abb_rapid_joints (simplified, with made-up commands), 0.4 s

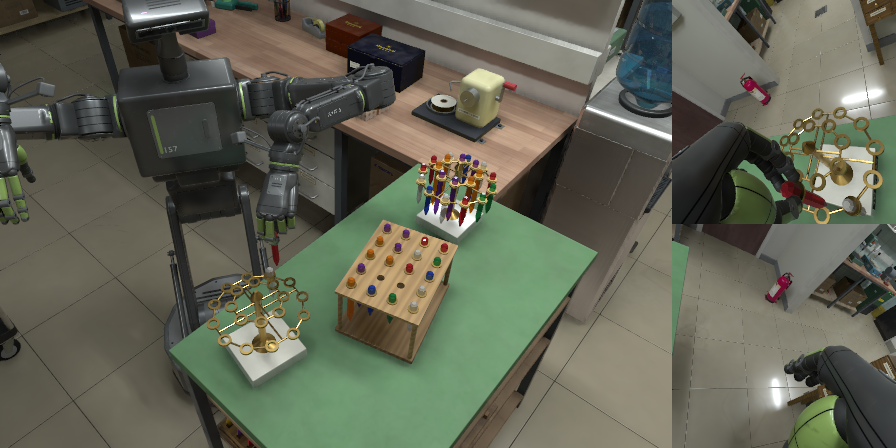R joints 129 68 -82 113 -85 98 -134, 397 -298 414, -1 0 -100, 100 0 -1, 96, tips 15 -12 123, 21 106 124, 4 106 125, -13 107 122, -28 104 102. L joints 118 50 -100 108 90 -64 34, 498 155 299, 0 0 -100, -89 45 0, 10, tips 15 -34 124, 24 -59 125, 6 -58 126, -10 -42 59, -21 -41 54. Torso joints 460. Base. Camera 1297 84 1067, -71 18 -68, 25 97 0
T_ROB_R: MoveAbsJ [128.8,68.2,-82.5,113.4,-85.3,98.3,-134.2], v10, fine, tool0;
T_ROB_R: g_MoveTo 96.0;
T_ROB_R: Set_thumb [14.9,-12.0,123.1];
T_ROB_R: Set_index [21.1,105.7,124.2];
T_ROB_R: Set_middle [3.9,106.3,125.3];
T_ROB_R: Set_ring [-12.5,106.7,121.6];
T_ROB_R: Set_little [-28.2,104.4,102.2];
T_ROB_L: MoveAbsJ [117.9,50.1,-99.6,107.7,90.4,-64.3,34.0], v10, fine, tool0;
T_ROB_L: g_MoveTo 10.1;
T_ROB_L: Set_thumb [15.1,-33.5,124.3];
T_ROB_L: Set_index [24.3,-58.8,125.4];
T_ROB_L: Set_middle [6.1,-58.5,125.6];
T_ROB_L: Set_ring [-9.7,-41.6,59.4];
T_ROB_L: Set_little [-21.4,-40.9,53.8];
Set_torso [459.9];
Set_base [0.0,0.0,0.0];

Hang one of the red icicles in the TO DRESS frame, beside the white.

T_ROB_R: MoveAbsJ [128.9,68.2,-82.4,113.4,-85.3,98.4,-134.1], v10, fine, tool0;
T_ROB_L: MoveAbsJ [115.0,44.1,-99.1,110.9,88.6,-60.2,36.5], v200, fine, tool0;
T_ROB_L: g_MoveTo 0.0;
T_ROB_L: Set_thumb [15.9,-40.4,122.5];
T_ROB_L: Set_index [23.3,-56.5,124.9];
T_ROB_L: Set_middle [6.0,-55.3,124.4];
T_ROB_L: Set_ring [-9.9,-41.1,59.9];
T_ROB_L: Set_little [-21.0,-40.8,53.8];
Set_base [0.1,0.0,0.0];
